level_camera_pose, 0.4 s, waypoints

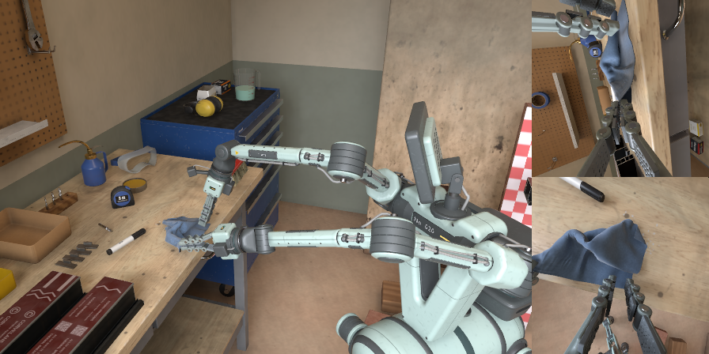R -184 735 1213, -33 94 9, 25 -1 97, 18. L -218 732 1070, -88 31 37, 31 95 -5, 1. Camera 926, 0 44 90, 100 0 0
R454684553467594509525499597018 L446683518412531537531595495001

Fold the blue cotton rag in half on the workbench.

R454686554 L446683517412531537531595494000
